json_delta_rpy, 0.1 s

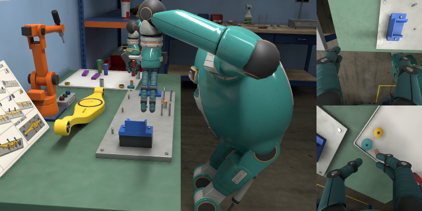R 483 -374 901, -1 0 -100, 67 -75 -1, 31, tips 0 -25 145, 12 24 146, -12 23 146. L 300 466 1035, -1 -1 -100, 0 -100 1, 126, tips 0 75 145, 12 -74 147, -12 -74 147. Base. Camera 214 1334 1330, 7 -94 -34, -100 -8 3

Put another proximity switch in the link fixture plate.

{"right": {"position": {"x": 2.5, "y": -6.4, "z": -0.6}, "rotation": {"roll": 0.3, "pitch": -0.1, "yaw": -1.5}}}
